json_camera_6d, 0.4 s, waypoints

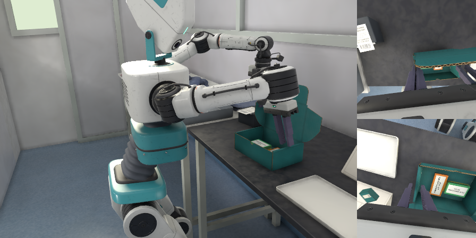R 410 86 1138, 27 93 26, -42 -13 90, 29. L 360 -66 1319, 3 95 31, 47 26 -84, 2. Base. Camera 575, -5 -94 -32
{"right": {"position": [0.410, 0.086, 1.138], "rotation": [-0.866, 0.353, -0.354, -0.420, -0.131, 0.898], "gripper": 0.029}, "left": {"position": [0.360, -0.066, 1.319], "rotation": [0.884, -0.168, 0.437, 0.467, 0.265, -0.843], "gripper": 0.002}, "base": [0.000, 0.000, 0.000]}

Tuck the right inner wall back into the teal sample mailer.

{"right": {"position": [0.410, 0.086, 1.139], "rotation": [-0.866, 0.353, -0.354, -0.421, -0.131, 0.898], "gripper": 0.000}, "left": {"position": [0.361, -0.065, 1.320], "rotation": [0.883, -0.165, 0.440, 0.469, 0.262, -0.843], "gripper": 0.000}, "base": [0.000, 0.000, 0.000]}
